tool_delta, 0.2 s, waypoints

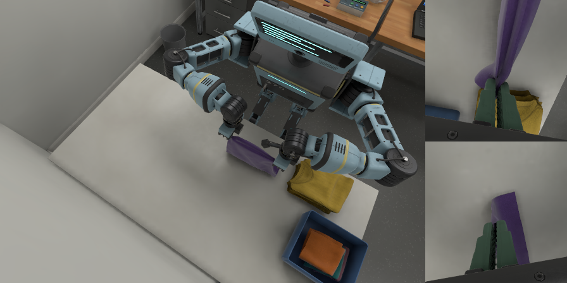R 77 914 444, 0 100 0, 55 0 83, 4. L 272 914 319, 1 100 1, 55 -1 84, 5. Base. Camera 1898, 1 91 41, 100 -1 0

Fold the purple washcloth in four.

R500480516500500500496 L500479516500500500495 B500500500
